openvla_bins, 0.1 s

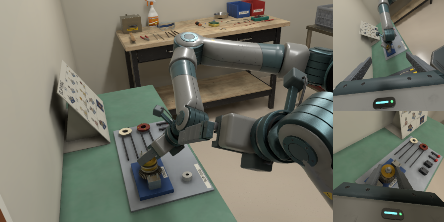R -61 148 976, -50 46 73, 61 -42 67, 51. L 97 66 577, -29 17 94, 94 23 25, 128. Base. Camera 685, -8 -88 -47

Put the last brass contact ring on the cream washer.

128 129 128 128 128 128 85 128 128 128 128 128 128 255 128 128 128
